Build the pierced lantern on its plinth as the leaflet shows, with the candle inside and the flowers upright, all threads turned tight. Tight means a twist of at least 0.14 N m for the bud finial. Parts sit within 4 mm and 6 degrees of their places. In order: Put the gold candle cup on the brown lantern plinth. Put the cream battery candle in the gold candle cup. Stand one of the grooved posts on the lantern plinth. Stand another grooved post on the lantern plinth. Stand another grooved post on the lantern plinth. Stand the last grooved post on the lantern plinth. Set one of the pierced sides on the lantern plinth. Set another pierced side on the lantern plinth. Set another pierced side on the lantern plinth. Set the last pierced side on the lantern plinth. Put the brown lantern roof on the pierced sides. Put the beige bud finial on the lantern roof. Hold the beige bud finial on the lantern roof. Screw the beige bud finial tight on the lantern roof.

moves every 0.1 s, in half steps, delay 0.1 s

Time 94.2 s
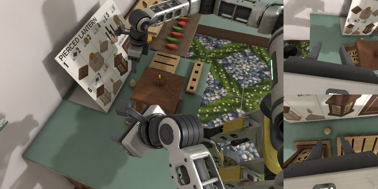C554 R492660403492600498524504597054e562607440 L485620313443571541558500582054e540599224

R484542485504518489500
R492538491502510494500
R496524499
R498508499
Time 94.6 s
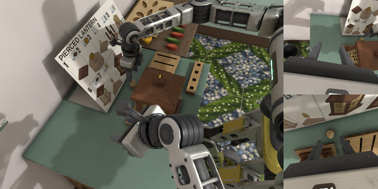C554 R489668400500600500536500593054e555610430 L485620313443571541558500582054e540599224

hold
hold
R500506500
R500516500
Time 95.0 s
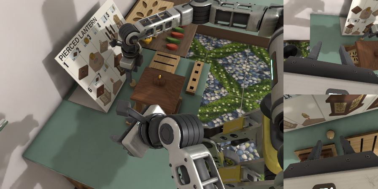C554 R489669400500600500536500593054e555611430 L485620313443571541558500582054e540599224

R500532500
R498544499
R498550499
R498550499
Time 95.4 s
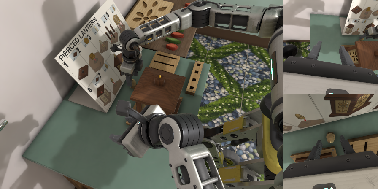C554 R489677400500600500536500593054e555614429 L485620313443571541558500582054e540599224

R498536499
R500522500
hold
R500502500
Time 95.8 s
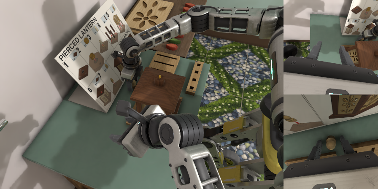C554 R489684400500600500536500593054e555617427 L485620313443571541558500582054e540599224

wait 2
R500500500498500499460
R500500500498500499460
R500500500500500500460
hold
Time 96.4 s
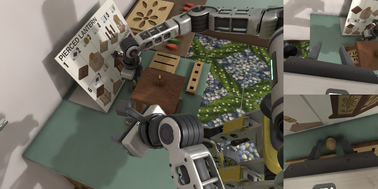C554 R489684400500600500536500593054e555618427 L485620313443571541558500582054e540599224

hold
R500500500500500500471
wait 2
R500494500
R500482500
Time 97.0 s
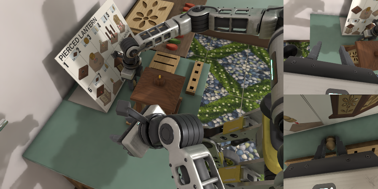C554 R489684400500600500536500593029e555618427 L485620313443571541558500582054e540599224

R500464500
R500446500500498500500
R499436498500492500500
R499434491501482498500
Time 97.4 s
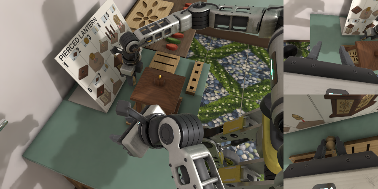C554 R489676400500600500535500593029e555614429 L485620313443571541558500582054e540599224

R498436487501474498500
R496440484500468500500
R495442484500464500500
R495444484500464500500
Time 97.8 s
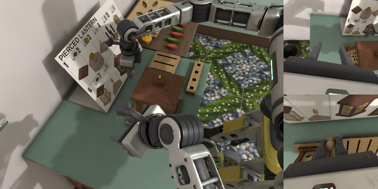C554 R488662397500600500518500598029e553607428 L485620313443571541558500582054e540599224

R495444484500464500500
R496442484500464500500
R499444483500464500500
R502448480501464498500
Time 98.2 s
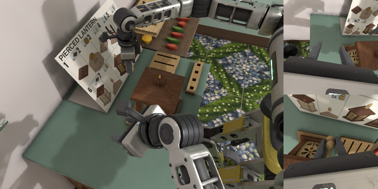C554 R487649394500600500489500599029e552601426 L485620313443571541558500582054e540599224

R509452478501464498500
R516456476500464500500
R523462472500464500500
R528466469500466500500
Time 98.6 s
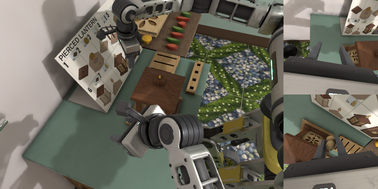C554 R489638389500600500462500592029e551595424 L485620313443571541558500582054e540599224

R533470466500466500500
R538470466498464499500
R538472464498464499500e505470504
R538474464501464498500e504468499
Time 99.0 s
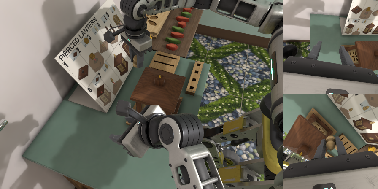C554 R496631382500600500438500579029e552592425 L485620313443571541558500582054e540599224

R540472464501464498500e503470497
R540470464500464500500e508466500
R538472466500466500500e507468498
R538476466498466499500e500484494
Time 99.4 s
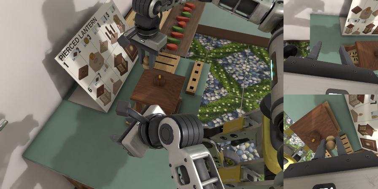C554 R505625374500600500419500558029e553584425 L485620313443571541558500582054e540599224

R533488466499472498500e498494493
R526504470500484500500e496500493
R518512476500492500500
R511514485
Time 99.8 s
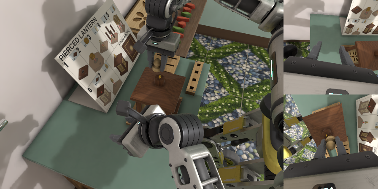C554 R513622367500600500409500541029e553582424 L485620313443571541558500582054e540599224

R506512494
hold
R500500500
hold
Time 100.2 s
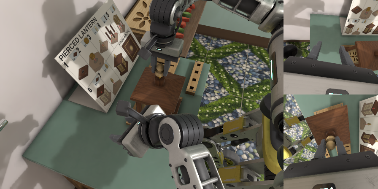C554 R514625365500600500408500539029e553583424 L485620313443571541558500582054e540599224

hold
R500502500
R501506498
R501510498
R500512500499500502500
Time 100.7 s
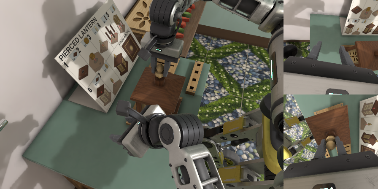C554 R514625364500600500408500540029e553584424 L485620313443571541558500582054e540599224

R500512500
R500512500
R500510500
R500506500
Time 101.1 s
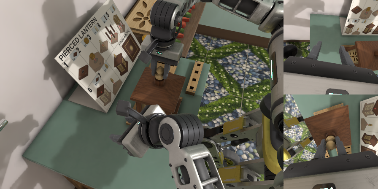C554 R514628364499600500408500540029e553585424 L485620313443571541558500582054e540599224

hold
hold
hold
R500502500500542500500
R500502500500582500500
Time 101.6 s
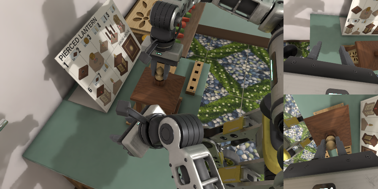C554 R514628364500600500410500544029e553585425 L485620313443571541558500582054e540599224

R500502500500596500500
R500502500500598500500
R500502500498598499500
R501502498498596499500
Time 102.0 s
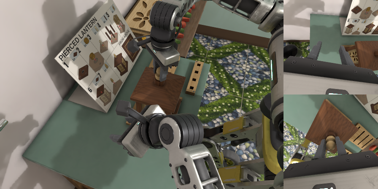C554 R514628364500600500462500593029e553583424 L485620313443571541558500582054e540599224

R501502498500596500500
R501502498498598499500
R501502498498598499500
R500502500498596499500
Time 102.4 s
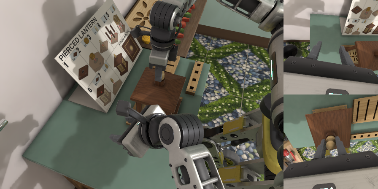C554 R514628364500600500535500594029e554581424 L485620313443571541558500582054e540599224

R501502498498596499500
R501502498498598499500
R501502498500598500500
R500502500500596500500
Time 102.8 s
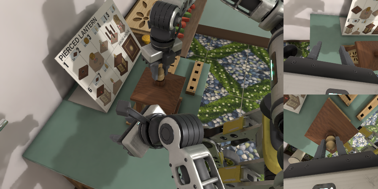C554 R514628364500600500589500545029e555578424 L485620313443571541558500582054e540599224

R500502500498596501500e507478498
R498502499498590501500
R499502498500556500500
R499502498500520500500
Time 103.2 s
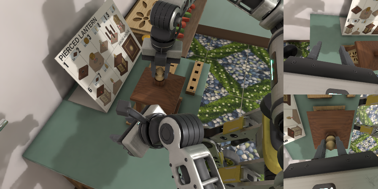C554 R514628364499600500598501479029e556574424 L486620313442571541558500582054e540599224

hold
hold
R500502500500498500513
hold
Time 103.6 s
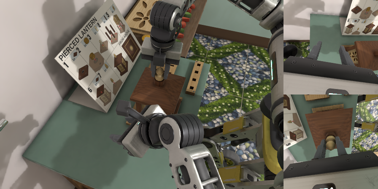C554 R514628364499600500597500475029e556573423 L485620313443571541558500582054e540599224

hold
hold
R499498502500492500500
R500498500500454500500
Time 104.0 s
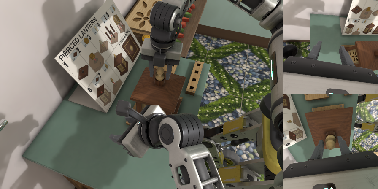C554 R514629364500600500597500476042e556574424 L485620313443571541558500582054e540599224

R500500500500414500500
R500500500500398500500
R500500500502394501500
R500500500502392501500
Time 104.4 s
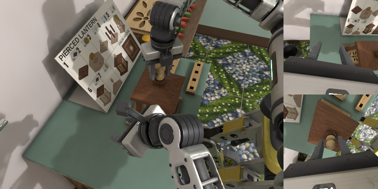C554 R514629364500600499592500539042e555576424 L485620313443571541558500582054e540599224

R500502500500392500500
R498500499500394500500
R500500500500394500500
R500500500500392500500
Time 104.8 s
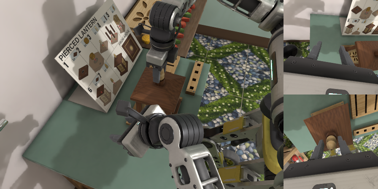C554 R514629364500600500534500594042e554580424 L485620313443571541558500582054e540599224

R500500500502392501500
R500500500502394501500
R500500500500394500500
R500500500500392500500
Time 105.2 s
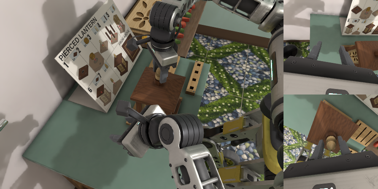C554 R514629364500600500455500589042e553583424 L485620313443571541558500582054e540599224

R500500500500392500500
R500500500500392500500
R500502500500394500500
R500500500500394500500
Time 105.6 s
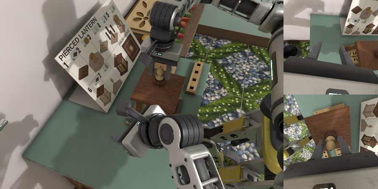C554 R514629364500600500404500527042e552586424 L485620313443571541558500582054e540599224

R500500500502392501500
R500500500502392501500
R500500500500394500500
R500500500500394500500e503490503
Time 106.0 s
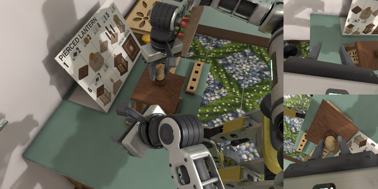C554 R514629364500600500415500447042e552588424 L485620313443571541558500582054e540599224

R500500500500392500500e505482504
R500500500500392500500
R500500500502394501500
R500500500502394501500
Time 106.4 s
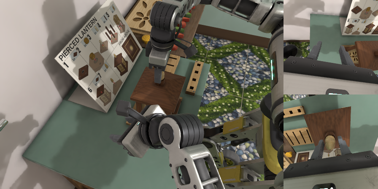C554 R514629364499600500481500402042e552587425 L485620313443571541558500582054e540599224

R500500500500392500500
R500500500500392500500
R500500500502402501500
R500500500502440501500
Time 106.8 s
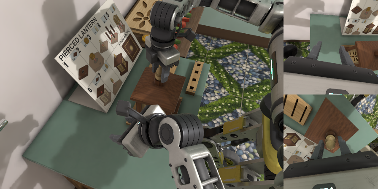C554 R514629364499600499558500419042e552589424 L485620313443571541558500582054e540599224

R500500500500478500500
hold
hold
R500500500500502500460
